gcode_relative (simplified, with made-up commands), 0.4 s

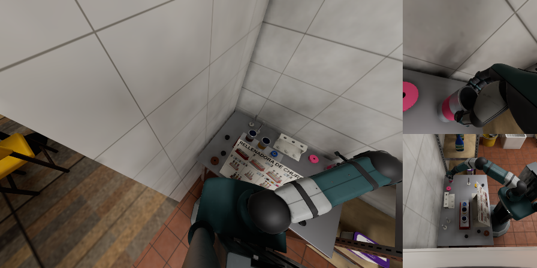R 457 -596 94, 0 0 -100, 54 -84 0, 45, tips 15 17 124, 24 78 125, 6 77 125. Base. Camera 6 188 931, 49 12 -86, 24 -97 0

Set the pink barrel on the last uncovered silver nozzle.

G91 G1 X-1.8 Y37.4 Z53.6 A0.0 B-0.2 C1.5 S29.9
M100 (thumb) 0.4 2.6 -1.0
M100 (index) 0.2 -0.9 0.0
M100 (middle) 0.0 -1.2 -0.3
